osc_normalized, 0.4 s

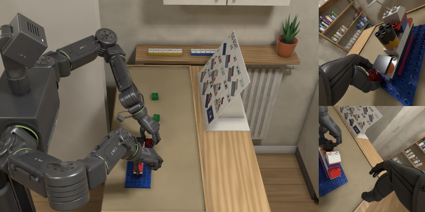R 450 -108 163, 0 0 -100, 92 39 0, 50, tips 12 7 104, 20 70 106, 5 70 105, -9 34 55, -18 33 50. L 455 139 46, 0 0 -100, -85 53 0, 25, tips 13 -19 104, 20 -57 105, 5 -57 105, -8 -36 47, -18 -35 43. Base. Camera 471 -1004 1172, 1 77 -64, 100 -1 1

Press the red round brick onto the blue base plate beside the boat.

[0.000, 0.000, 0.000, 0.000, 0.000, 0.000, -0.25, 0.000, 0.000, 0.000, 0.000, 0.000, 0.000, 0.000, 0.000, 0.000, 0.000, 0.000, 0.000, 0.000, 0.000, 0.000, -0.006, 0.000, -0.047, -0.001, 0.002, -0.014, 0.73, 0.000, 0.000, 0.000, 0.000, 0.000, 0.000, 0.000, 0.000, 0.000, 0.000, 0.000, 0.000, 0.000, 0.000, 0.000, 0.000, 0.000, 0.000]
